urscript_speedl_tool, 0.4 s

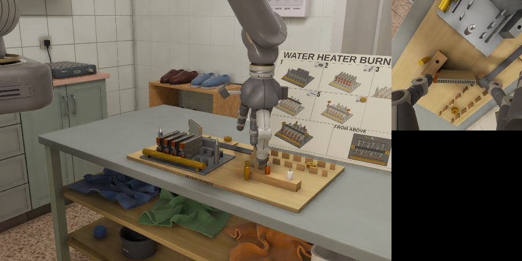R 158 316 934, 0 100 2, -1 -2 100, 101, tips 0 -63 176, 30 124 157, 0 61 178, -30 125 157. Base. Camera 389, 0 28 96, 100 -1 0

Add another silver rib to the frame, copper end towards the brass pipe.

speedl(in_tool([-0.001, -0.001, 0.006, 0.00, 0.00, 0.00]), a=5)
rq_move(101)
set_thumb([0.000, -0.004, 0.000])
set_index([0.000, 0.000, 0.000])
set_middle([0.000, -0.016, 0.000])
set_ring([0.000, 0.000, 0.000])
set_base([0.000, 0.000, 0.000])
